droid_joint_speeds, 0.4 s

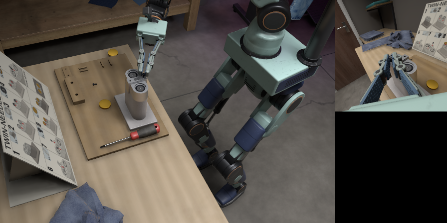R joints 39 39 -9 124 82 85 15, 471 -72 993, 62 75 -22, 77 -63 3, 8. Torso joints 344. Camera 959 657 1851, -41 -49 -77, -83 55 9

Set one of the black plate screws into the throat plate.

[0.00, 0.04, 0.00, -0.01, 0.01, 0.00, -0.03, 1.00, 0.000]
